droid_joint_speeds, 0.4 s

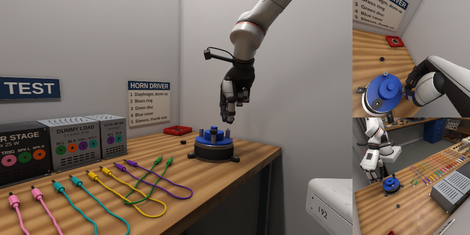R joints 60 -4 131 -52 33 58, 259 -450 939, -1 0 -100, -3 -100 0, 17, tips 22 46 176, 33 86 178, 8 83 177, -14 60 80, -31 59 72. Torso joints 465. Base. Camera 422 260 1038, 4 -99 -14, -100 -4 0

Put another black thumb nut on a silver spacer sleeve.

[0.00, 0.05, 0.03, -0.04, -0.09, 0.05, 0.98, -0.004, -0.007, 0.002, 0.000, 0.000, 0.000, 0.003, 0.006, 0.003, 0.000, 0.000, 0.000, 0.000, 0.000, 0.000, 0.000, 0.000, 0.000, 0.000]
